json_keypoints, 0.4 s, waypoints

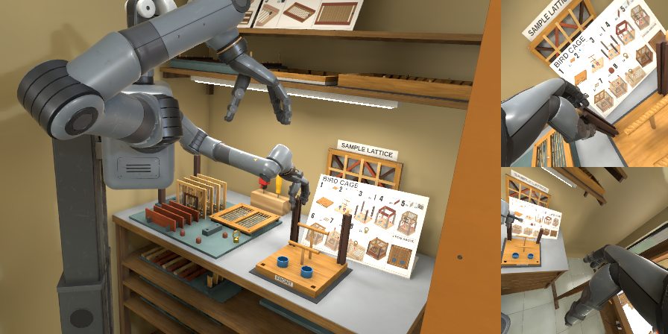R 300 -241 1441, 0 0 -100, 100 0 0, 96, tips 17 -13 122, 29 106 123, 6 107 125, -18 107 121. L 596 238 1036, 2 1 -100, -82 -57 -2, 38, tips 16 -20 123, 26 -74 125, 6 -74 124, -13 -41 62. Camera 94 -1093 1588, 22 93 -29, 98 -21 6
{"right": {"points": [300.5, -241.4, 1560.7, 242.4, -241.4, 1440.7, 358.4, -241.4, 1440.7], "thumb": [16.9, -12.7, 121.9], "index": [29.1, 106.0, 123.5], "middle": [5.6, 107.0, 124.6], "ring": [-18.0, 106.8, 121.1]}, "left": {"points": [593.5, 236.5, 1156.3, 572.5, 221.2, 1035.6, 619.8, 254.0, 1037.0], "thumb": [16.2, -19.7, 123.3], "index": [26.0, -73.7, 124.5], "middle": [5.6, -73.9, 124.0], "ring": [-13.3, -41.4, 62.2]}}

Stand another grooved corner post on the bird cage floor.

{"right": {"points": [300.7, -241.1, 1560.6, 242.6, -241.1, 1440.6, 358.6, -241.3, 1440.6], "thumb": [16.8, -12.7, 121.9], "index": [29.1, 105.9, 123.5]}, "left": {"points": [589.0, 244.5, 1199.0, 567.1, 228.1, 1078.7, 614.7, 261.3, 1079.4], "thumb": [16.3, -18.9, 123.3], "index": [26.3, -74.5, 124.5], "middle": [5.6, -74.1, 124.0], "ring": [-13.4, -40.8, 65.8]}}
